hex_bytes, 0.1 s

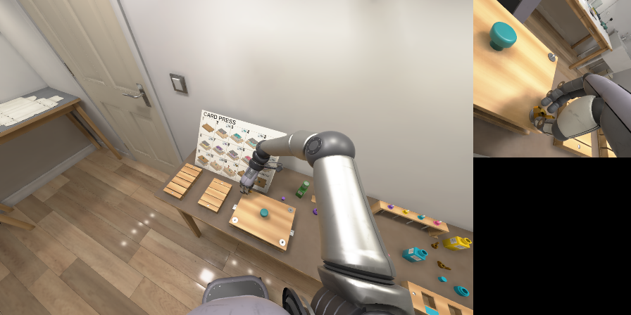R 53 617 351, 0 100 0, -68 0 -73, 16, tips 13 25 104, 20 54 105, 5 53 105, -8 34 55. Base. Head -5 49. Camera 1493, 0 75 66, 100 0 0

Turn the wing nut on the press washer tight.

7F3810806802801A7ACE8800800800800800800800800800800800800800800800800800
